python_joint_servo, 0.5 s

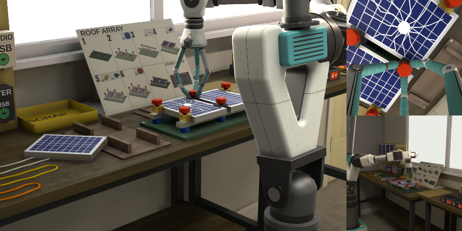R joints 114 53 -106 89 -80 88 -148, 583 -266 70, 0 0 -100, 100 5 0, 25, tips 0 -18 199, 17 10 199, -17 10 199. Torso joints 252. Base. Camera -681 981 525, 71 -65 -29, -68 -74 0
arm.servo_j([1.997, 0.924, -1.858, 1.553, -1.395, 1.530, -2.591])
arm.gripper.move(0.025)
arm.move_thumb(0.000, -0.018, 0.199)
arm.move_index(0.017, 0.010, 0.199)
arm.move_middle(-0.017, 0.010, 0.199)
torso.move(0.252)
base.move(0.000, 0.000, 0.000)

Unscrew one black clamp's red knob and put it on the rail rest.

arm.servo_j([2.005, 0.924, -1.863, 1.553, -1.390, 1.533, -2.870])
arm.gripper.move(0.034)
arm.move_thumb(0.000, -0.024, 0.199)
arm.move_index(0.021, 0.012, 0.200)
arm.move_middle(-0.022, 0.013, 0.200)
torso.move(0.251)
